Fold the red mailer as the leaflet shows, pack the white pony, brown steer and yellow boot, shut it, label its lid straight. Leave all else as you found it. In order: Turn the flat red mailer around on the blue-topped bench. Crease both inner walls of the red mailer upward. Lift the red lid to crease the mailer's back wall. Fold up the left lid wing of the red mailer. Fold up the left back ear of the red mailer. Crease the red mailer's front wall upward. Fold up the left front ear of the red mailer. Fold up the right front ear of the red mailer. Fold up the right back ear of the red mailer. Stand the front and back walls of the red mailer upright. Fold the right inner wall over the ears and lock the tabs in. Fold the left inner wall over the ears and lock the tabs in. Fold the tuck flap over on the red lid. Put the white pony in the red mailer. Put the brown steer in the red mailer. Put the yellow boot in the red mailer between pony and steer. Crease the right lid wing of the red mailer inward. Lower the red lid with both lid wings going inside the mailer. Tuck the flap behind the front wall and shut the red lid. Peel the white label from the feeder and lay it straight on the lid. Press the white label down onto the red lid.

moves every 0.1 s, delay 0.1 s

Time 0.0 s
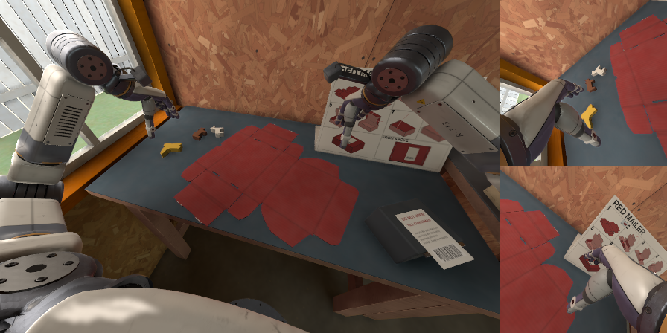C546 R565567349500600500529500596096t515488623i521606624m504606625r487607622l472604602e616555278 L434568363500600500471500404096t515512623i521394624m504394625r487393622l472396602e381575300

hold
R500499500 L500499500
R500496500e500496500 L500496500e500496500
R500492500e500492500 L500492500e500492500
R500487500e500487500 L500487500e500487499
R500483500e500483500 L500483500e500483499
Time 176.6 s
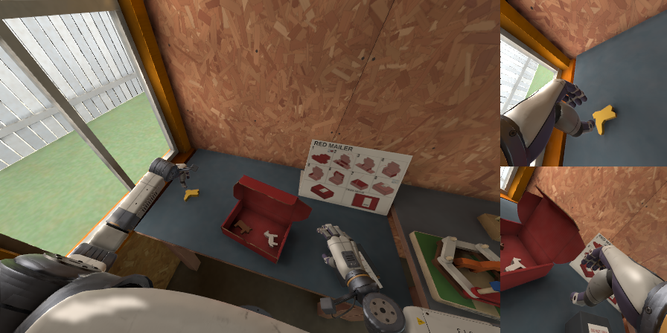C546 R561644300496585552494448585064t515507624i521586626m504586625r488587622l473589609e635579229 L422658379500600500514500401044t515482625i521423626m504424626r488423622l473422610e398617277

L503553501500504500500
L501546501501503500500
L501538500
L500530500
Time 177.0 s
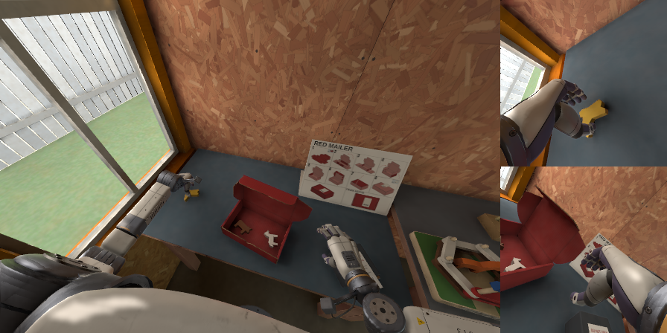C546 R561644300496585552494448585064t515507624i521586626m504586625r488587622l473589609e635579229 L423677380500600500509500400054t515488625i521419626m504418626r488418622l473416610e402621276

L500517500
hold
L500500500
hold
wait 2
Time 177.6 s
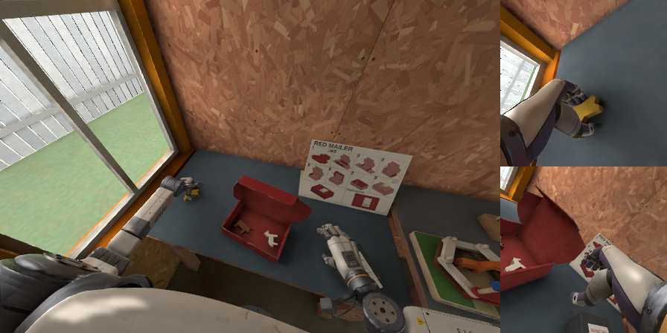C546 R561644300496585552494448585064t515507624i521586626m504586625r488587622l473589609e635579229 L423683380500600500509500400055t515488625i521419626m504418626r488417622l473416610e405622276

hold
L500499500
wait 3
Lt500493500i500505500m500505500r500505500l499503500
hold
Li500506500m500506500r500505500l500503500
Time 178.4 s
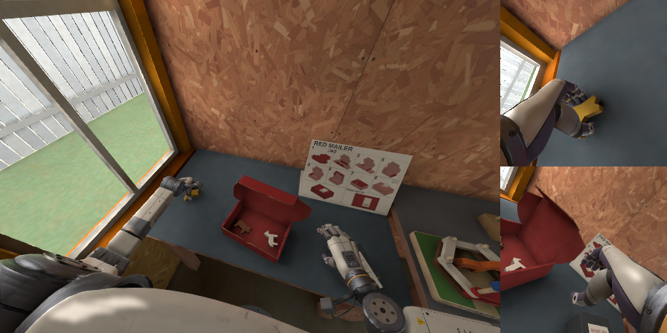C546 R561644300496585552494448585064t515507624i521586626m504586625r488587622l473589609e635579229 L423683380500600500509500400049t515485625i521421626m504421626r488420622l473418610e405622276

Lt500495500i500507500m500506500r500505500l500503500
Lt500496500i500507500m500506500r500505500l500503500
Lt500496500i500508500m500506500r500505500l500503500
Lt500496500i500508500m499506500r500505500l500503500
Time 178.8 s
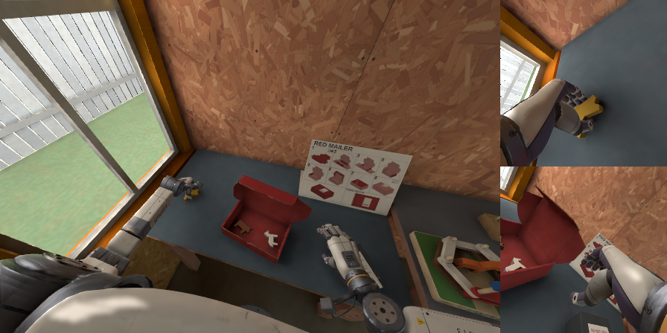C546 R561644300496585552494448585064t515507624i521586626m504586625r488587622l473589609e635579229 L423683380500600500509500400035t515479625i521430626m505428626r488426622l472422610e405622276

Lt500495500i500508500m499506500r500506500l500503500
Lt500500499m500506499r500505500l500504500
Lt500495499i500505499m500501499r500510500l500510500
Lt501487497i500507497m500501499l500513500
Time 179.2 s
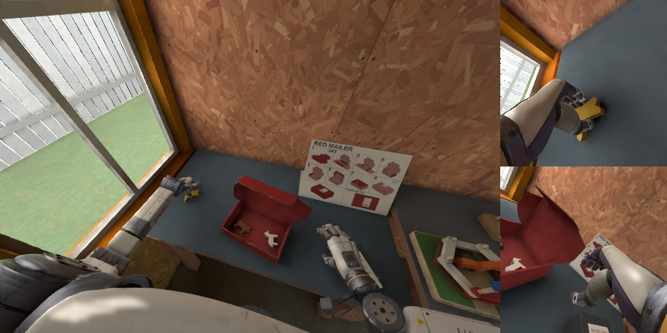C546 R561644300496585552494448585064t515507624i521586626m504586625r488587622l473589609e635579229 L423683380500600500509500400029t515479625i521436627m504434626r488433622l473426610e405622276

Lt501480495i500508497m500502499r500505499
Lt501481496m500503499
Lt499486497i500507498m500502499
hold
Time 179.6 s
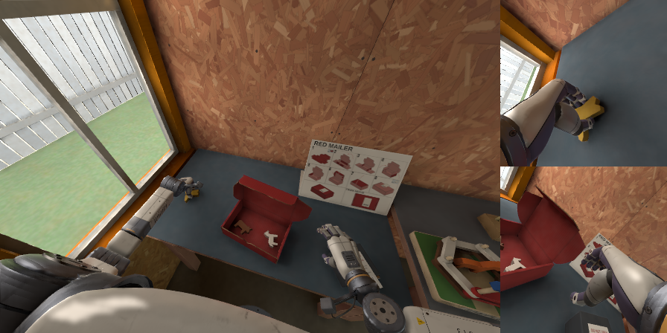C546 R561644300496585552494448585064t515507624i521586626m504586625r488587622l473589609e635579229 L423683380500600500509500400027t516477624i521436626m504434625r487436622l473438610e405622276

Li500508498r501503499
L500497500
L500485500
L500470500
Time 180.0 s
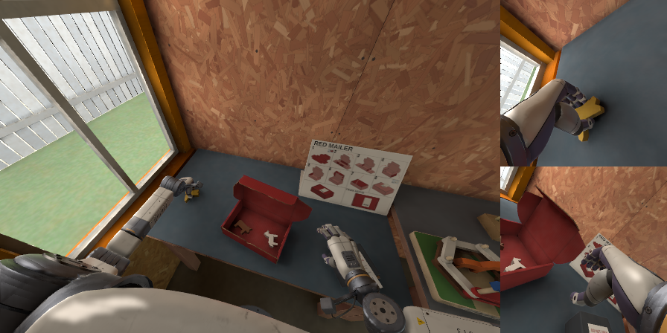C546 R561644300496585552494448585064t515507624i521586626m504586625r488587622l473589609e635579229 L423682380500600500509500400027t516477624i521436626m504434625r488436622l473438610e404622276

L501457498
L505452495
L515460486
L526473476499499500500t498485496
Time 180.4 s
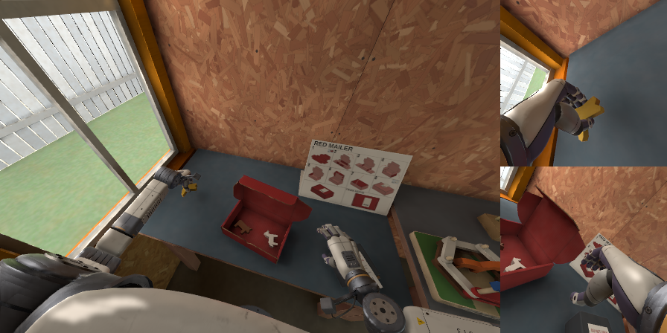C546 R561644300496585552494448585064t515507624i521586626m504586625r488587622l473589609e635579229 L424665379500600500509501400027t516477624i521436626m504434625r488436622l473438610e400620276

L536488467499498500500t498483496i500510497m500503499
L541495463500498500500t499481495
L544498460
L545499459500499500500
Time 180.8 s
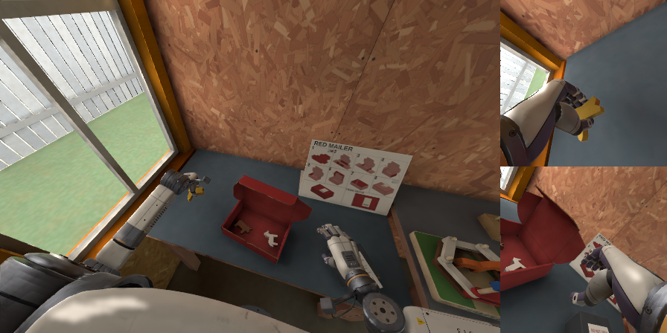C546 R561644300496585552494448585064t515507624i521586626m504586625r488587622l473589609e635579229 L438660365499600500511500401027t516476624i521436626m504434625r488435622l473438610e402622269

L544499460499498500500e517513482
L546499461499498500500e519513483
L546499464500498500500e523514485
L548500465e528515486
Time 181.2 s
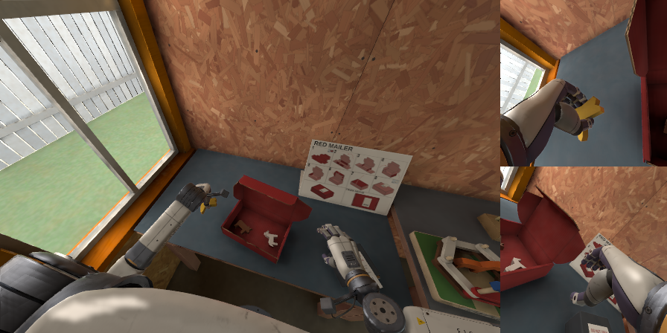C546 R561644300496585552494448585064t515507624i521586626m504586625r488587622l473589609e635579229 L456660350499600500514500401027t516476624i521436626m504434625r488435622l473438610e408628261

L550500466499498500500e532514488
L551499468e535513490
L552500471500498499500e537512491
L552500475e536510496
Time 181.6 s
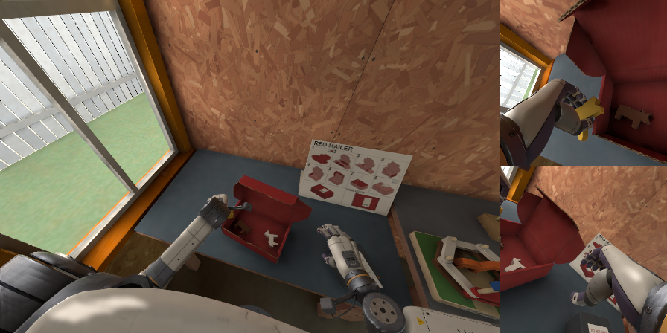C546 R561644300496585552494448585064t515507624i521586626m504586625r488587622l473589609e635579229 L473659338499600500516500401027t516476624i521436626m504434625r488435622l473438610e421633256

L554500482500499500500e531506513
L555501489499499500500e527502530
L552505497499499500500e529501530
L547511502e533501518
